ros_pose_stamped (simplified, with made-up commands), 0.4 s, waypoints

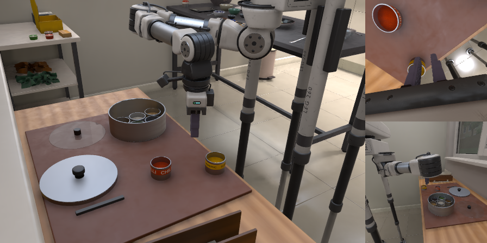R 518 146 109, 0 -1 -100, -40 -92 1, 20. Base. Camera 857 804 534, -37 -80 -48, -91 41 1
pose: {position: {x: 0.5179, y: 0.1458, z: 0.1085}, orientation: {x: 0.979, y: -0.206, z: 0.001, w: 0.003}}
gripper: {position: 0.0204}
base: {forward: 0.0000, left: 0.0000, turn_left: 0.000}

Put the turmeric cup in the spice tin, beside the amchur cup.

pose: {position: {x: 0.4954, y: 0.2231, z: 0.0907}, orientation: {x: 0.979, y: -0.206, z: 0.000, w: 0.001}}
